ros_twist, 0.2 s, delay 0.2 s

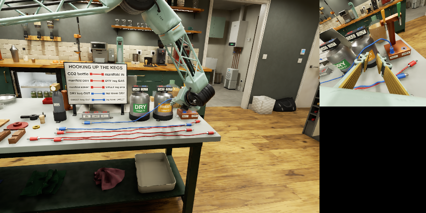R 922 473 138, -9 89 -44, 88 -14 -45, 30. Camera 613 -580 497, 18 93 -33, 98 -18 5

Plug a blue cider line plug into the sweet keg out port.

twist: {linear: {x: -0.149, y: -0.028, z: 0.064}, angular: {x: -0.33, y: 0.58, z: -0.14}}
gripper: {position: 0.030}
